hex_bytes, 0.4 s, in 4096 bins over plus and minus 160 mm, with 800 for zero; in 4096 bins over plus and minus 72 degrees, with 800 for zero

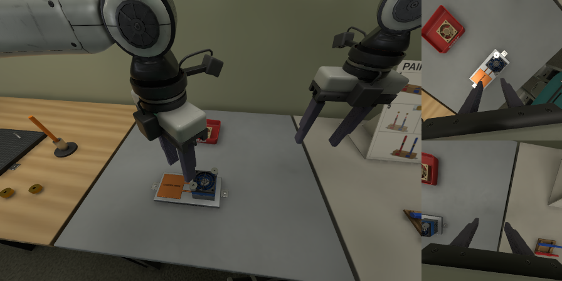R 265 282 280, 0 100 0, 99 0 -11, 74. L -65 287 200, 0 100 1, 70 0 -72, 50. Base. Head -4 46. Camera 429, 0 72 70, 100 0 0

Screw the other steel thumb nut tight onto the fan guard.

8008008008008008006C86F954863A8037F53FD653800800800800800
